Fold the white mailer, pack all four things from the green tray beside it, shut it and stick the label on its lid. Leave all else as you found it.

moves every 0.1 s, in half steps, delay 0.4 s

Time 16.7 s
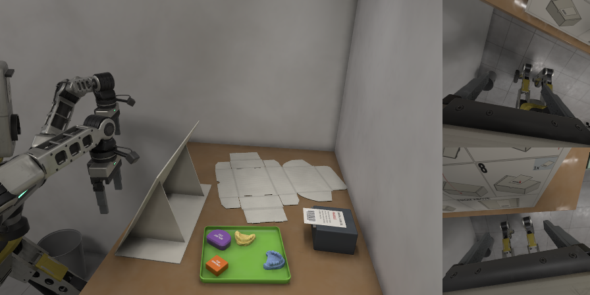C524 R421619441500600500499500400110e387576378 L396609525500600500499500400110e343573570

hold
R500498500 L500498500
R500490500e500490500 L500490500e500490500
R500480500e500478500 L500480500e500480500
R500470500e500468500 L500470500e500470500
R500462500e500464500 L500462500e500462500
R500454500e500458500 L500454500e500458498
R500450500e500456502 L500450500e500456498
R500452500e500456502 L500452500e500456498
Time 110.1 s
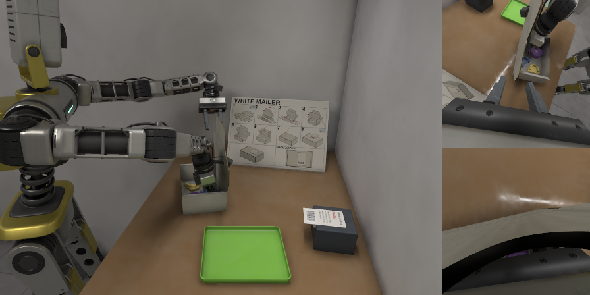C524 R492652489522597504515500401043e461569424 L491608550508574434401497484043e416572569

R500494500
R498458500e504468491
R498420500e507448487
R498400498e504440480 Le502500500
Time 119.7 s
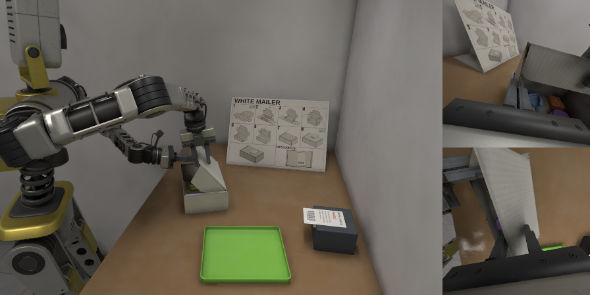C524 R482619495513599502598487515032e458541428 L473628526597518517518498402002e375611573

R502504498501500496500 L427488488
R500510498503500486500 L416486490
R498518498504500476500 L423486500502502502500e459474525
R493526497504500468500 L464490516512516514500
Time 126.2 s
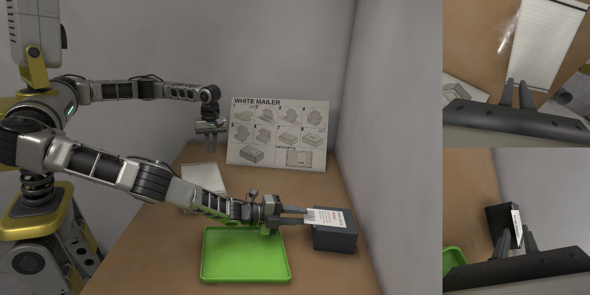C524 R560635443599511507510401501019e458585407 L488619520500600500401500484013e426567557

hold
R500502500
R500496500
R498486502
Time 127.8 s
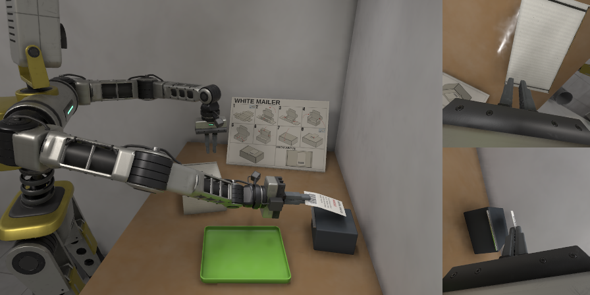C524 R561620443599511507511401501000e460574400 L488619520500600500401500484013e426567557

R406502553500490500500e500494492
R406500553500490500500e500494498
R406498555500488498500e501498504
R406500555500488498500
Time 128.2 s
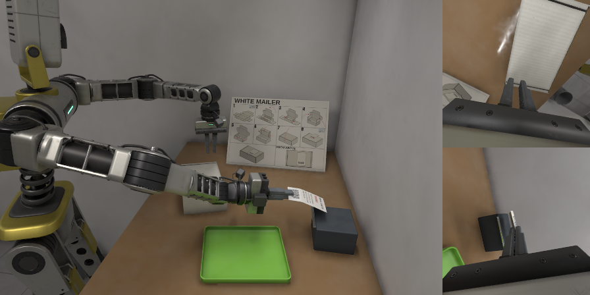C524 R547620451599511512511401502000e460572396 L488619520500600500401500484013e426567557

R404502555500490500500
R406500555500490500500
R406500555500490500500e503514529
R406500555500490500500e503514537
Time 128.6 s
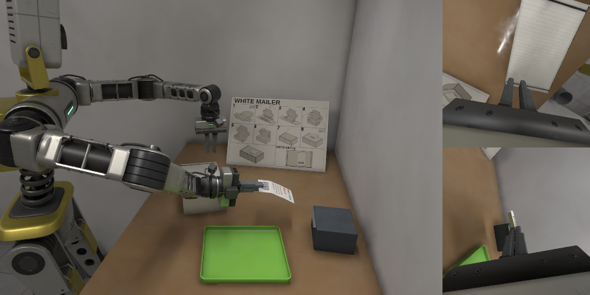C524 R527620462597510520510401502000e460571395 L488619520500600500401500484013e426567557

R406500553500490500500e502516543
R406502553500488500500e499522547
R406500553500488498500e498522553
R408502554500490500500
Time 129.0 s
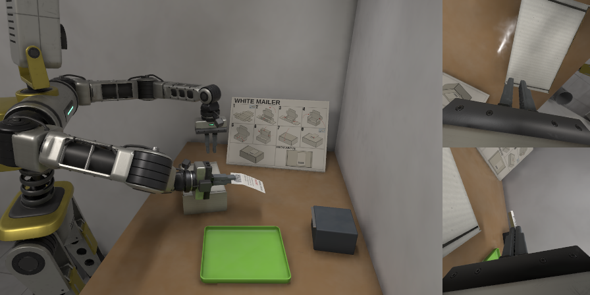C524 R506620474595511528510401503000e460574400 L488619520500600500401500484013e426567557

R415512551500490500500e487544548
R427522543502492500500e479560535 L501502494
R457536524e477562514 L506522460
R484548507500498500500e478554496 L508542424
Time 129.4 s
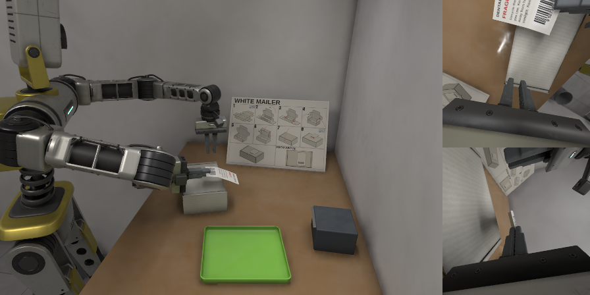C524 R486620486593510536509401504000e460578410 L488619520500600500401500484013e426567557

R500544500e485536493 L510552406
R502534500 L511552412
R500518502 L507552442
L503550476
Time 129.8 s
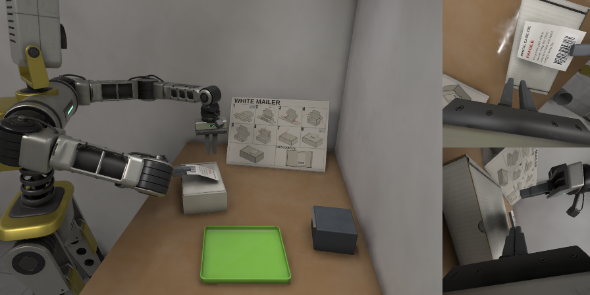C524 R470625495591511540510401504000e457589417 L489621517500600500401500484013e428568555

R500502500 L501530494500500500500
L500510500
hold
hold
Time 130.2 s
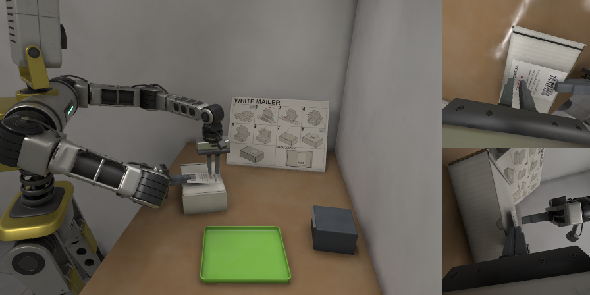C524 R470632495591510541510401504000e454595417 L491632499500600500401500484013e432574542

R500500500498500500510
hold
hold
hold
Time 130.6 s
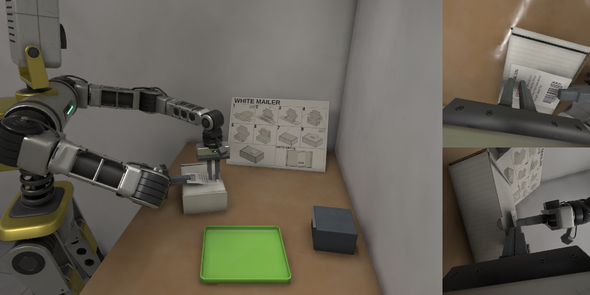C524 R470632495591510541510401504000e454595417 L491635499500600500401500484013e432575541

R494506497
R487506493e493512493
R470504486e487526481
R455500477e479540472
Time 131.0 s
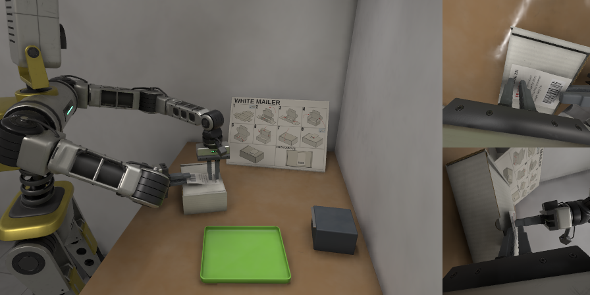C524 R470631495591510541509400504009e454594417 L491635499501600500401501484013e432575541

R451492470500500500514e475546463 L498500500
R452486464e472544456 L498486500
R461490472511506506517e461552460 L480480496
R477500492527516517500e450558482 L449490492
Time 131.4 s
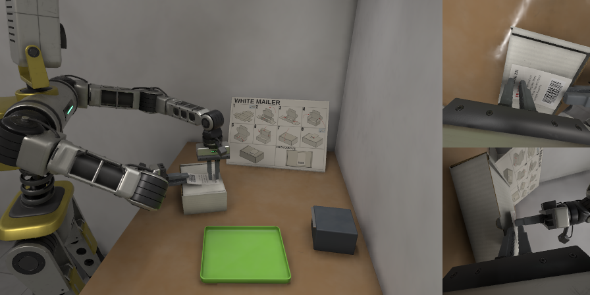C524 R467632494591510541509401504010e453597415 L491635499501600500401501484013e432575541

R487510506538524526508e443562501 L442510493
R490514510543526529500e441558511 L468524498
R492516509543526529508e437556512 L490514498
R492516509543526529500e436550514 L496488497
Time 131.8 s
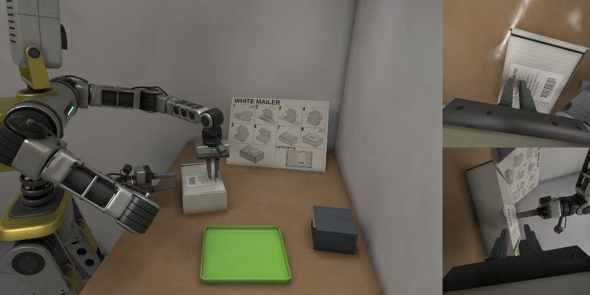C524 R457630487591511540512401501033e446607407 L489633498500600500401500484013e432575542

R492516511541526528508 L478482496
R494516511541524528500 L449492492
R496518511543524529509 L443510491
R497516514543526529500 L469522494
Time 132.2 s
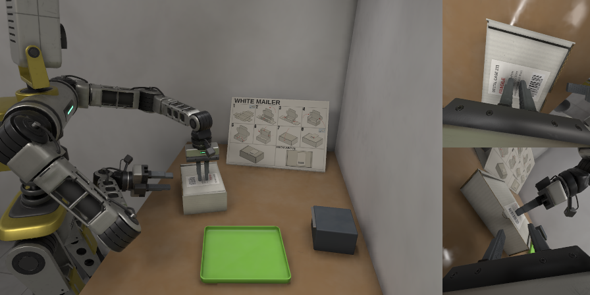C524 R455632488594520527529410468049e433620408 L481635497500600500401501484013e430577548

R501516515541526530508 L492522499
R503516515541524530500
R503518515543524529508e474510517 L502500502
R505518517543526529500e476508518 L502484502e504484501
